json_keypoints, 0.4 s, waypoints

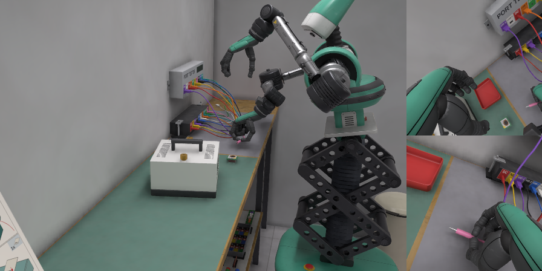R 382 230 20, 6 25 -97, 98 -21 1, 0, tips 17 38 106, 19 53 108, 7 44 66, -10 42 59, -22 41 53. L 373 332 307, 0 0 -100, -100 0 0, 61, tips 15 -9 125, 21 -85 126, 4 -85 125, -12 -86 122, -27 -87 110. Base. Camera 54 1741 538, 29 -91 -30, -95 -31 1
{"right": {"points": [375.4, 199.6, 136.1, 372.7, 231.8, 20.1, 392.3, 227.6, 20.2], "thumb": [17.5, 37.5, 106.0], "index": [19.3, 53.2, 107.9], "middle": [6.6, 43.8, 66.3], "ring": [-10.2, 41.9, 58.8], "little": [-21.7, 41.1, 53.1]}, "left": {"points": [373.0, 331.8, 427.5, 332.6, 331.8, 307.5, 413.3, 331.7, 307.5], "thumb": [15.3, -9.2, 124.5], "index": [20.9, -85.0, 125.6], "middle": [4.1, -84.7, 125.3], "ring": [-12.4, -85.6, 121.6], "little": [-27.0, -87.1, 109.5]}, "base": [0.0, 0.0, 0.000]}

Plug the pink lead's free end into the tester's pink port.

{"right": {"points": [334.4, 149.4, 138.8, 344.9, 186.9, 24.9, 362.3, 177.2, 25.0], "thumb": [18.7, 45.1, 102.7], "index": [20.5, 46.5, 104.0], "middle": [6.6, 44.3, 65.8], "ring": [-10.3, 42.0, 58.0], "little": [-21.2, 41.2, 53.0]}, "left": {"points": [373.1, 331.6, 427.6, 332.7, 331.6, 307.6, 413.5, 331.6, 307.6], "thumb": [15.4, -8.9, 124.5], "index": [20.9, -84.4, 125.6], "middle": [4.1, -84.4, 125.3], "ring": [-12.4, -85.8, 121.6], "little": [-27.0, -87.2, 109.5]}}
